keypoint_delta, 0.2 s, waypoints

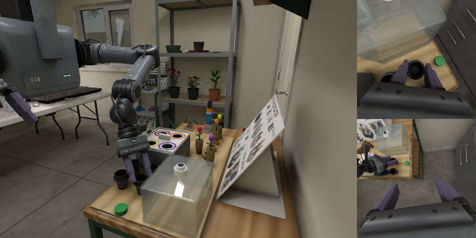R -351 149 379, 49 87 3, -22 15 -96, 94. L -118 363 529, 32 81 -48, -84 1 -54, 43. Base. Camera 436, 0 32 95, 100 0 0

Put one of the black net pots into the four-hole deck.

R500500500 L501482501506499503492499494 B500501500
